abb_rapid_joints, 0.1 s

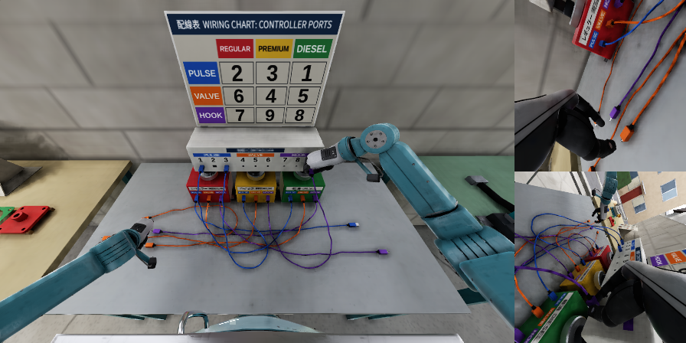R joints 44 36 -30 98 71 -75 -64, 526 -185 244, 42 -1 -91, 2 100 0, 2, tips 15 35 124, 16 59 125, 7 45 63. L joints -5 56 -28 116 -2 -65 44, 369 401 61, 1 42 -91, -100 2 0, 16, tips 16 -25 125, 15 -69 125, 6 -43 74. Torso joints 405. Base. Head 0 46. Camera 119 0 663, 69 0 -72, 0 -100 0
T_ROB_R: MoveAbsJ [43.5,36.1,-29.8,97.8,71.2,-75.4,-63.6], vmax, fine, tool0;
T_ROB_R: g_MoveTo 1.8;
T_ROB_R: Set_thumb [15.5,35.1,124.0];
T_ROB_R: Set_index [15.7,58.7,124.9];
T_ROB_R: Set_middle [6.8,45.0,63.0];
T_ROB_L: MoveAbsJ [-4.8,56.5,-27.9,116.5,-1.6,-64.5,43.6], vmax, fine, tool0;
T_ROB_L: g_MoveTo 15.9;
T_ROB_L: Set_thumb [15.5,-25.1,124.6];
T_ROB_L: Set_index [15.3,-68.8,125.4];
T_ROB_L: Set_middle [6.4,-43.2,74.2];
Set_torso [405.2];
Set_base [0.0,0.0,0.0];
Set_head [0.0,46.0];

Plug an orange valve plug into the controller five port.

T_ROB_R: MoveAbsJ [44.4,35.4,-30.1,96.2,71.2,-75.4,-64.3], vmax, fine, tool0;
T_ROB_R: g_MoveTo 0.5;
T_ROB_R: Set_thumb [18.4,60.0,113.9];
T_ROB_R: Set_index [20.6,35.1,113.9];
T_ROB_R: Set_middle [6.8,45.1,63.0];
T_ROB_L: g_MoveTo 15.7;
T_ROB_L: Set_thumb [16.0,-26.1,124.7];
T_ROB_L: Set_index [15.2,-68.0,125.4];
T_ROB_L: Set_middle [6.3,-43.3,74.4];
